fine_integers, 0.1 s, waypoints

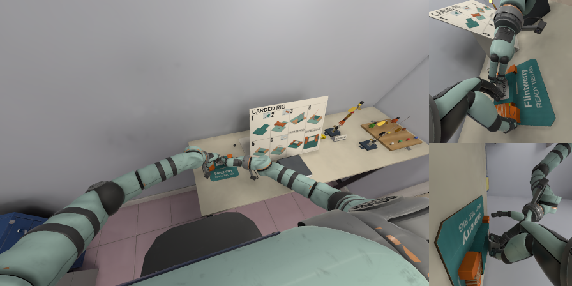R 434 -170 43, 74 26 -62, -3 93 36, 0, tips 14 33 104, 19 41 105, 4 41 105. L 422 -107 33, 0 0 -100, -54 84 0, 47, tips 13 -9 104, 18 -68 105, 4 -70 105. Base. Head -15 51. Camera 80 -21 682, 58 -16 -80, -26 -97 1
43376,-17005,4344,1544,22668,4395,0,1358,3260,10433,1872,4102,10515,431,4097,10451,42210,-10700,3339,-8787,30142,10,4740,1266,-883,10436,1767,-6810,10492,383,-6956,10481,0,0,0,-2604,8914

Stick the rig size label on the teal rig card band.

43392,-17048,4346,1405,22692,4305,0,1440,4270,10103,1710,3342,10198,422,3584,10165,42162,-10672,3102,-8657,30166,199,4766,1278,-903,10464,1794,-6899,10515,384,-6964,10481,38,62,0,-2587,8883
